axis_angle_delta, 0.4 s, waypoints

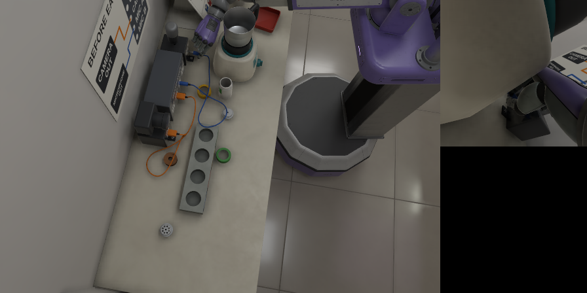R 685 43 46, 45 28 -85, 17 91 39, 0, tips 16 39 121, 16 60 122, 6 32 75, -8 28 66, -17 31 57. Base. Camera 639 785 1169, -2 -32 -95, -100 1 2

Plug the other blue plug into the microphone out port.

position: 0.2 -0.4 0.5; rotation: 0.17 0.80 0.57 3.6; gripper: 0.0; thumb: 0.5 3.4 -2.1; index: 0.6 -3.2 -1.5; middle: 0.1 0.0 -0.4; ring: 0.0 0.1 -0.2; little: 0.1 0.0 0.1
base: 0.0 0.0 0.0
